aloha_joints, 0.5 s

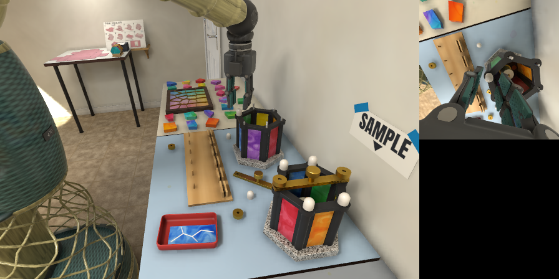R joints 131 15 46 86 -45 -69 -13, 803 -19 188, 0 0 -100, 86 -51 0, 36. Torso joints 500. Camera 650 -689 480, 7 84 -53, 99 -11 -5
[2.291, 0.268, 0.808, 1.507, -0.786, -1.212, -0.226, 0.32, 0.500]

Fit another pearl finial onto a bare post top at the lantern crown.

[2.321, 0.113, 0.738, 1.496, -0.658, -1.123, 0.317, 0.32, 0.500]
